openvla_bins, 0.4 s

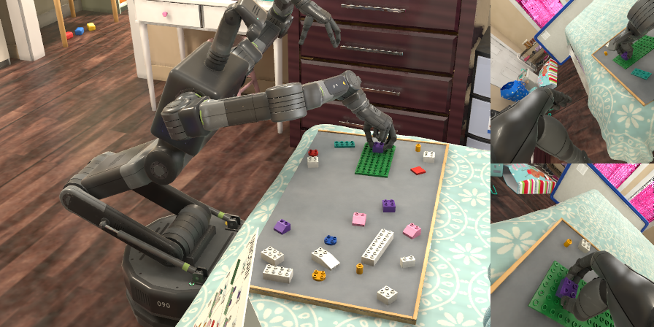R 410 -59 2011, 6 87 49, 95 10 -30, 25, tips 15 27 124, 24 67 125, 7 67 125, -10 43 56, -22 42 51. L 246 -407 2202, 5 87 49, -94 -13 32, 96, tips 15 12 123, 21 -106 124, 4 -106 125, -13 -107 122, -28 -104 102. Base. Camera 1000, -5 -87 -49

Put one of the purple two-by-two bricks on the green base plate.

129 129 126 128 128 128 28 128 128 128 128 128 128 128 128 128 128 128 128 128 128 128 128 128 128 128 128 128 255 128 128 128 128 128 128 128 128 128 128 128 128 128 128 128 128 128 128
